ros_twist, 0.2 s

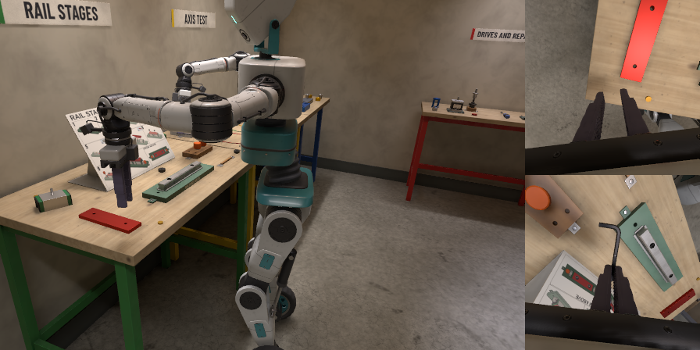R 436 -197 148, 0 37 -93, -42 84 34, 5. L 405 416 124, 0 0 -100, 7 -100 0, 28. Base. Camera -37 1278 588, 7 -92 -38, -99 -9 5

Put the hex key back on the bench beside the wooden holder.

right_twist: {linear: {x: 0.026, y: -0.141, z: -0.004}, angular: {x: -0.31, y: -0.49, z: 1.39}}
right_gripper: {position: 0.000}
left_twist: {linear: {x: 0.002, y: 0.002, z: -0.007}, angular: {x: 0.00, y: 0.00, z: 0.00}}
left_gripper: {position: 0.028}
cmd_vel: {linear: {x: 0.000, y: 0.000}, angular: {z: 0.00}}
